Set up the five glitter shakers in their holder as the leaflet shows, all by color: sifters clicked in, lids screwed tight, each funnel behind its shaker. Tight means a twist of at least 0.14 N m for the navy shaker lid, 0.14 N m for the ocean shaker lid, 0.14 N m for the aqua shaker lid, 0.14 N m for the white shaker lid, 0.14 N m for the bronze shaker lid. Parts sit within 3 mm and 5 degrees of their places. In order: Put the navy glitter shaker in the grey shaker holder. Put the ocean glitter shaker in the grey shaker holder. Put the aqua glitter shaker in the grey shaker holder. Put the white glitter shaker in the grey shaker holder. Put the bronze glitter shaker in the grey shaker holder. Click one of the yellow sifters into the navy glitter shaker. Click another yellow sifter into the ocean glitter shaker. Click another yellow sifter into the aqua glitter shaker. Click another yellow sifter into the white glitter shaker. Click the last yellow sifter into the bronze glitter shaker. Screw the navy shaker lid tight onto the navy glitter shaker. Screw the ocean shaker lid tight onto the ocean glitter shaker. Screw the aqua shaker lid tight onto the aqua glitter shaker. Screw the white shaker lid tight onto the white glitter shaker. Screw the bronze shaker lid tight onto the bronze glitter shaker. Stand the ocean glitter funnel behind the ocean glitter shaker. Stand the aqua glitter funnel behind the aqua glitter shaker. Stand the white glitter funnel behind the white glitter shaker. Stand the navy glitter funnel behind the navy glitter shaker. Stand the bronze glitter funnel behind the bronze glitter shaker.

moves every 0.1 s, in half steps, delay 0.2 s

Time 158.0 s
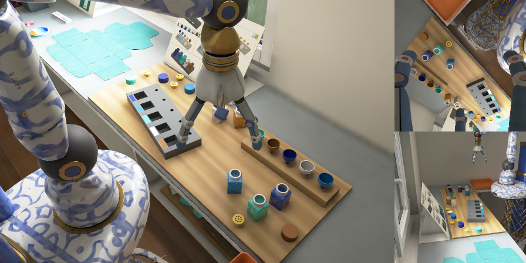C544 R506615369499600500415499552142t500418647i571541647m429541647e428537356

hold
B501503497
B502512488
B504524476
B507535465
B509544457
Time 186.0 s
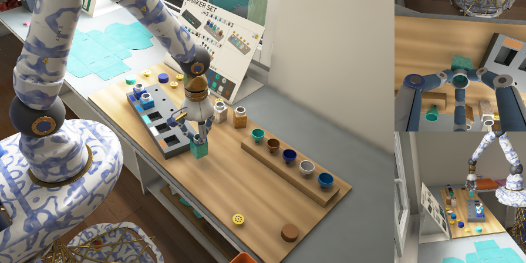C544 R494671422501600499474501597025t500479645i518510645m482510645e442546411

R434490583502502501500
R432490582
R433490580
R434490581
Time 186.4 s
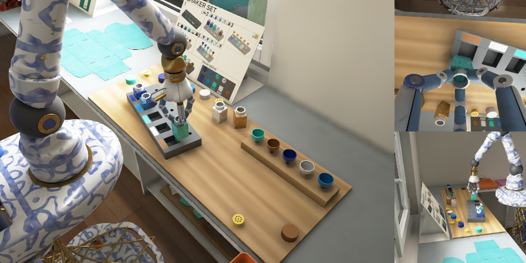C544 R480669440501600499475501597025t500479645i518510645m482510645e433544415

R434492581501502503500
R439496576
R454510555
R472522532
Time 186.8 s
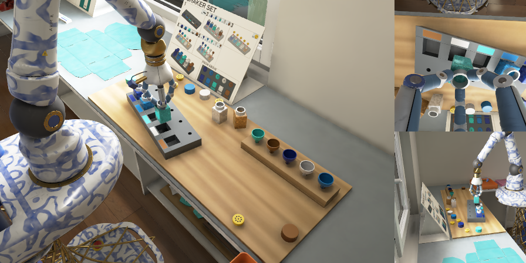C544 R465667458501600499476501597025t500479645i518510645m482510645e427543419

R488518514
R498506506m518489490
hold
hold
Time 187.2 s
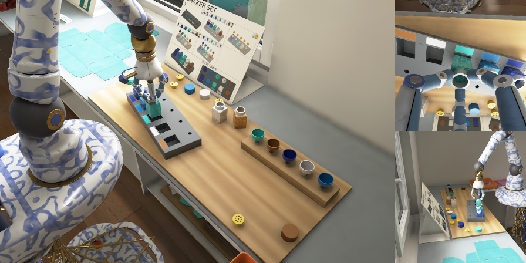C544 R458670466500600499476501597025t500479645i518510645m482510645e426545425

R500506500501502498500
R499512502499502497500
R499514502
R500512500
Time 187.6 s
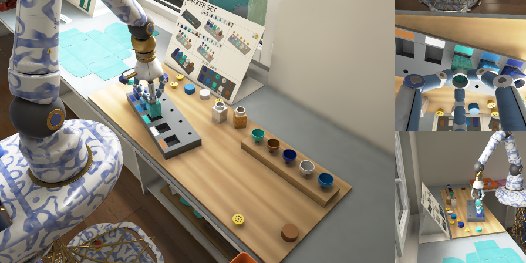C544 R459670466500600500477500597025t500479645i518510645m482509645e426545425

R501512498
R501512498
R500508500
hold
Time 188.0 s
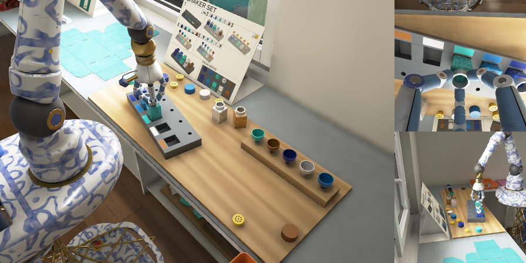C544 R459674466501600499477501597025t500479645i518510645m482509645e427547427

Ri483490491
hold
R500500500
R500510500
R501522498
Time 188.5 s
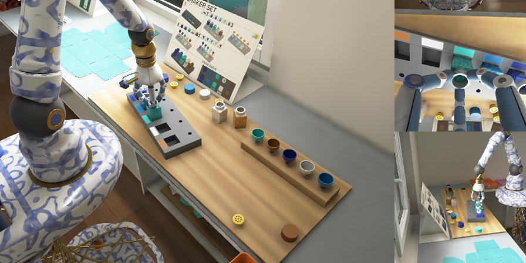C544 R459675467501600499477501597025t500479645i518510645m482509645e427547428

R501524498
R500522500
hold
R500504500
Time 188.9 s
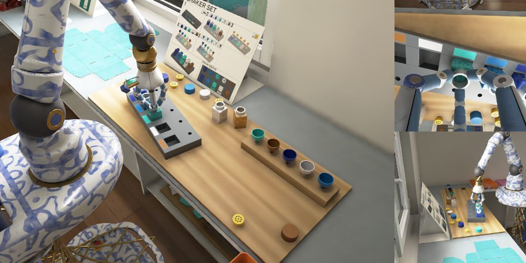C544 R459679466501600499477501597025t500479645i518510645m482509645e429549431

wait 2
R498502499t500511496i487492494m514492493
R500500500t500504499i495497498m505497498
R500500500t500499500i501500500m499500500
R500496500t500499500i501501500m499501500
R500480500t500498500i501501500m499501500
R506462500501500503500t500498500i502501500m499501500
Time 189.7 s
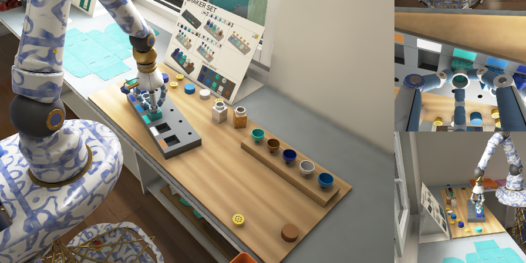C544 R459680466501600499477501597027t500478646i519510645m481510646e429549431

R536460502t500494500i505503500m495503500
R571472505t500493500i506504500m493504500e520504498
R594484508t500494501i506504501m494504501e534516512
R600492509
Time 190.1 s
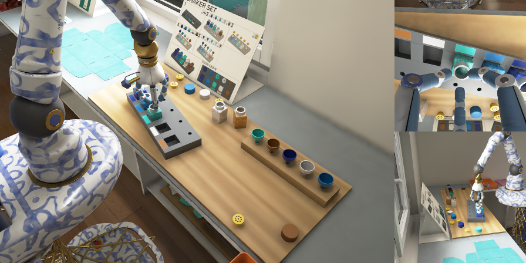C544 R462673466500600500477500597033t500475646i521512646m479512646e429547427

R603496507t500498501
R603498507m499501500
R603498507
R601498507
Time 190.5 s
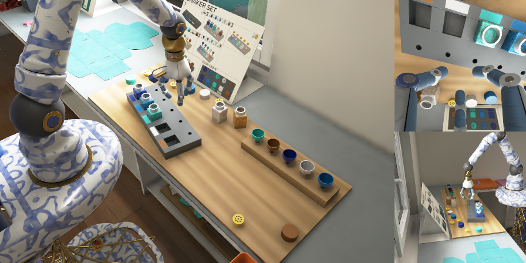C544 R483671468499600500477500597046t500469647i527516646m473515647e438552430

R598498508
R592502507
R562518506
R532532502
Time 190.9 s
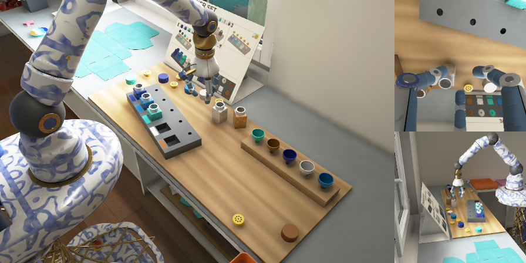C544 R504671470499600499477500597047t500468647i527516646m472516646e450560433

R510524502
hold
hold
hold
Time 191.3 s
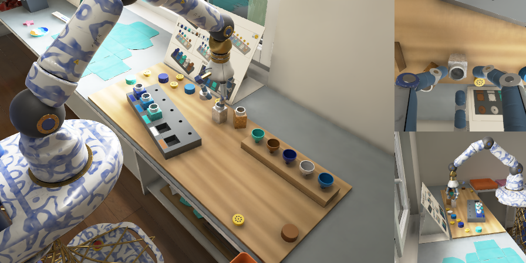C544 R514675471499600500477500597047t500468647i527516646m472516646e457567435

R504510495
R508520490
R505528493
R502526496
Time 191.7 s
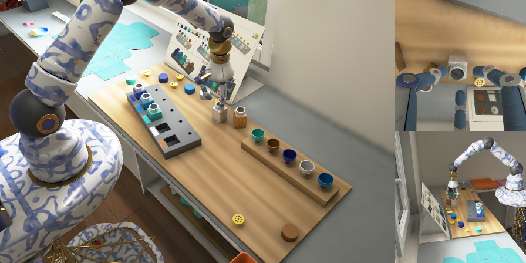C544 R514676470500600500477500597047t500468647i527516646m472516646e457567435

R500516500501500498500
R500506500
hold
hold
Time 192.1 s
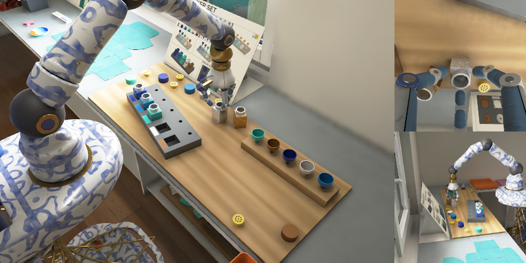C544 R514681469500600500477500597047t500468647i527516646m472516646e459570435

Rt500503500i498499500m502499500
Rt500509500i493496500m507496500
Rt500512500i490494500m510494500
Rt500501500i498499500m502499500
Rt500506498i493496497m507496497
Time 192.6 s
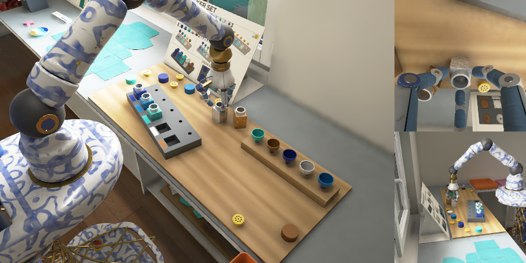C544 R514681469500600500477500597042t500472647i525515646m474515647e459569435

Rt500512495i486492493m514492493
Rt500518492i479488489m521488489
hold
R498494499m520489490
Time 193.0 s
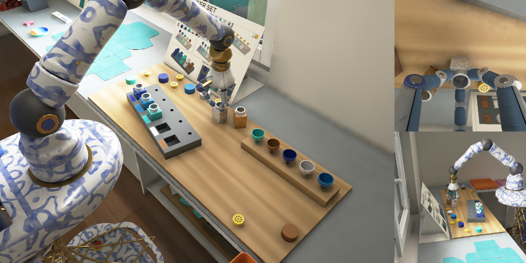C544 R514681469500600500477500597028t500479646i519511645m480511645e459569435

R493476497500502500500t500515493m521489489
R480456492500504500500i482488490
R452450480500506500500
R423456471499510502500
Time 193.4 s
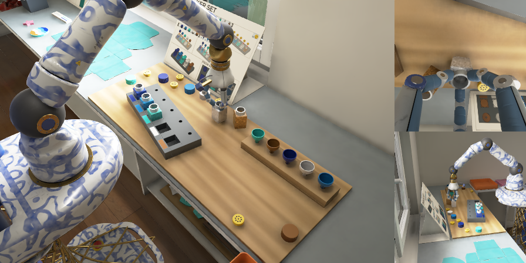C544 R514679469501600500478500598026t500480646i517511645m481510645e458568435

R406466466499512502500
R399476463499514502500e429444473
R397482460499514502500
R397484460499514502500
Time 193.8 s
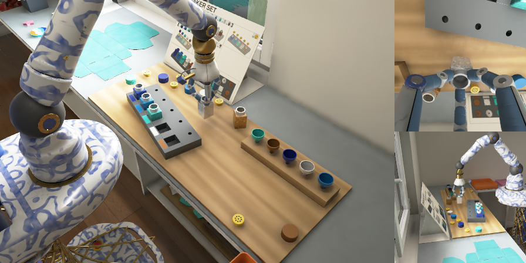C544 R499670464501600500484500599026t500480646i518511645m481511645e446556429

R399486461499512502500
R405490463499512502500
R427506472497508501500
R455522484497504503500
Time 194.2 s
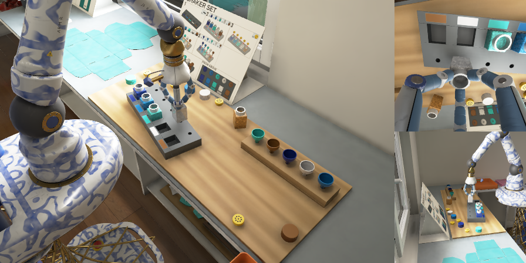C544 R478667455501600501494499600026t500480646i518511645m481511645e432545421

R480518492498502504500
hold
hold
R499500502
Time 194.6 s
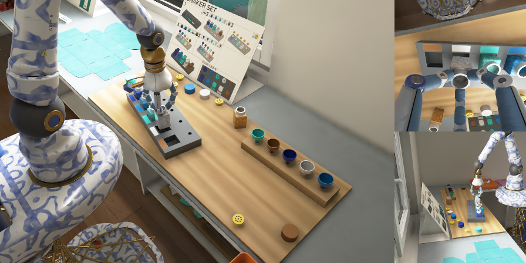C544 R467670451500600500499500600026t500480646i518510645m481511645e427543419

hold
hold
R500506500500492500500
R500514500500486500500
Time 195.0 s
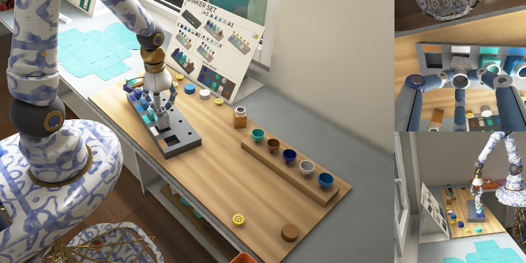C544 R466670451500600500499500600026t500480646i518510645m481511645e428543419

R500516500500490500500
R500512500
R500512500
R500512500
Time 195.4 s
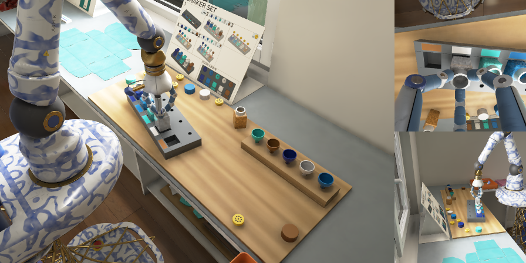C544 R466672451500600500492500600026t500480646i518510645m481511645e429544420

R500508500
hold
Rm520490489
hold
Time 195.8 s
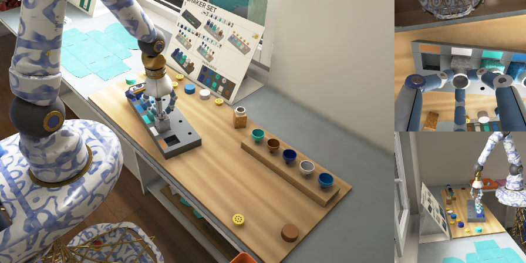C544 R466675451500600500492500600026t500480646i518510645m481511645e430545422

R500500500
R500510500
R500520500
R500524500
R498522499
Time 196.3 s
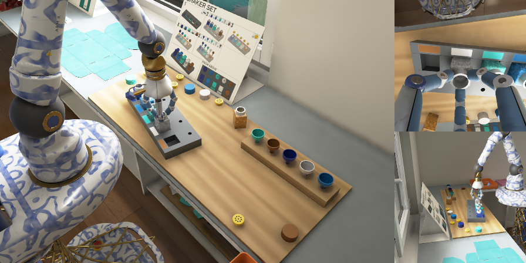C544 R466676451500600500492500600026t500480646i518510645m481511645e431546422

hold
R500504500
hold
hold
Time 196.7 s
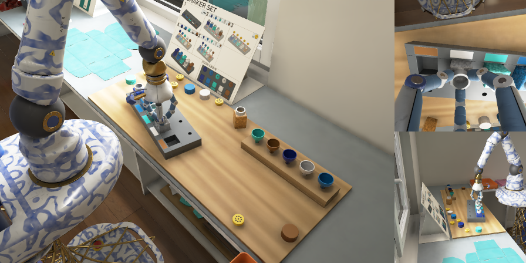C544 R466680451500600500492500600026t500480646i518510645m481511645e433547425

R500502500t500512495i485491493m516492493
R500500500t500504499i495497498m506497498
Rt500499500i501500500m499500500
R500496500t500499500i501500500m499501500
R500480500t500498500i501501500m499501500
R506462500t500498500i501501500m499501500
R537460504501502498500t500494500i505503500m495503500
R571470512500504500500t500492500i507504500m494503500
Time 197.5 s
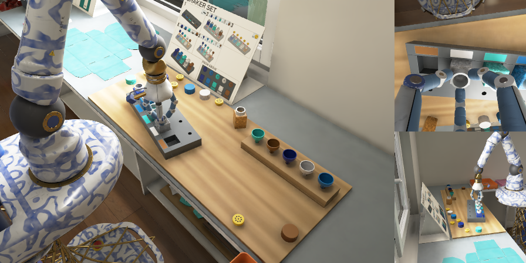C544 R466678452500600500492500600030t500477646i520511646m480512646e432547424

R593484516500506500500m495503500
R599492517500508500500t500496500m497502500
R600496515500508500500i502501501m498501501
R602498516501506498500e548536526
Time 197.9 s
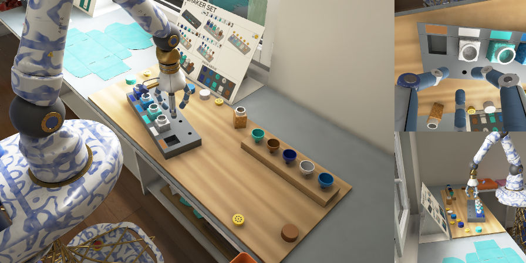C544 R479671454500600500495500600043t500470646i525515646m475515646e435547423

R604498516501506498500
R601496517501508498500
R602496516501508498500
R602496516501508498500
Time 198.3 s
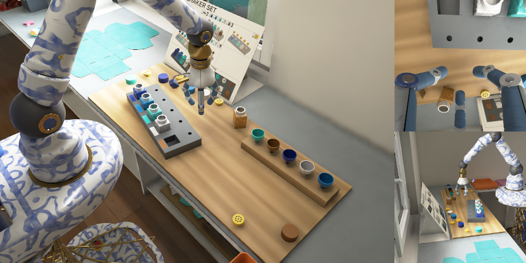C544 R501671457499600500500500600047t500468646i527516647m473516647e447555428

R599498517501506498500
R591502516501506498500
R561518510
R531532504
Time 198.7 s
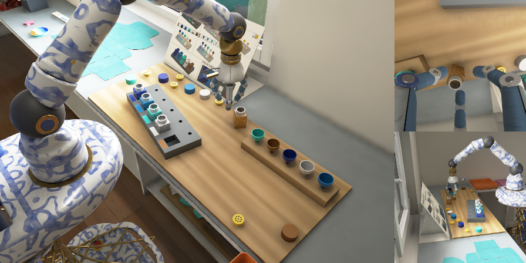C544 R523670460499600500506500600047t500468646i527516647m473516647e459567431

R512524503
hold
hold
hold
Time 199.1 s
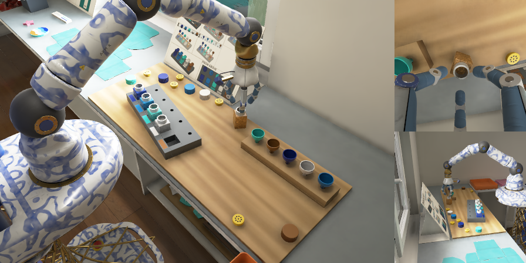C544 R532675462499600500507500600047t500468646i527516647m473516647e466575433

R497512501
R496526500
R496532500
R496528498
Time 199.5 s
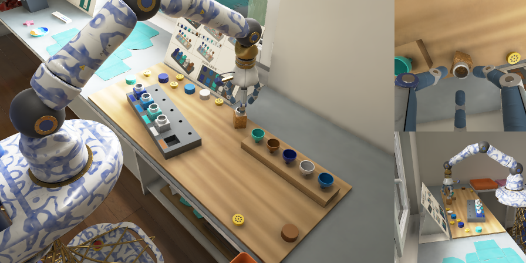C544 R532675462500600500507500600047t500468646i527516647m473516647e466575433

R498516499
hold
hold
hold
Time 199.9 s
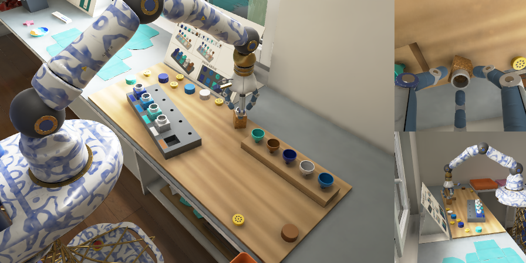C544 R531681462500600500507500600047t500468646i527516647m473516647e467577434

Rt500505500i495497500m505497500
Rt500511500i490494500m510494500
Rt500511500i490494500m510494500
Rt500502499i496497498m505497498
Rt500506497i490494495m510494495
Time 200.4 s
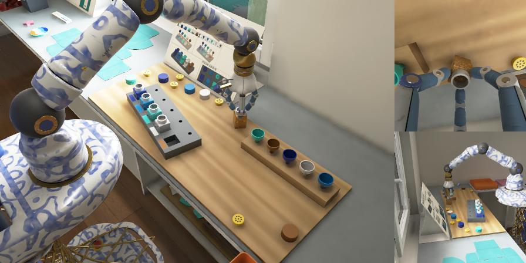C544 R531681462500600500507500600034t500476646i522513647m478512647e467577434

Rt500512494i483490490m518490490
Rt500516493i480489489m520489489
Rt500510496i487493494m513493493
R494488498m513493494
